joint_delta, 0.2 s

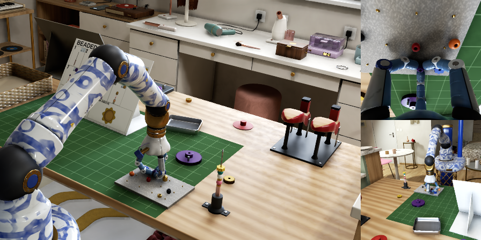R joints 12 57 3 76 -4 47 -54, 619 -97 10, 1 0 -100, 69 72 1, 12, tips 0 -14 132, 12 6 132, -12 7 132. Torso joints 540. Camera -620 -546 815, 87 26 -42, 32 -95 7

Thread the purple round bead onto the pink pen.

R503480501506500514498488t500504498i494496496m506496496
